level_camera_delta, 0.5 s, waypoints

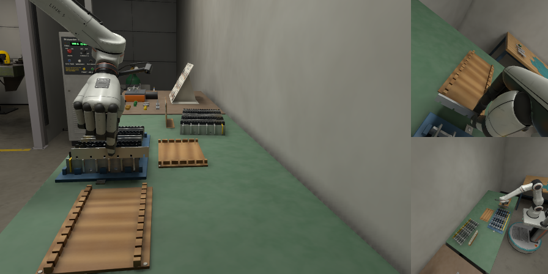R -242 245 769, -2 100 -3, 12 -3 -99, 0, tips 21 57 176, 24 76 178, 9 62 91, -14 59 80, -31 59 73. Base. Camera 344, 1 26 96, 100 -2 0

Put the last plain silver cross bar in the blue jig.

R456482592495505507500t501514496i502486494m500502498r500501499l500501499 B500500500
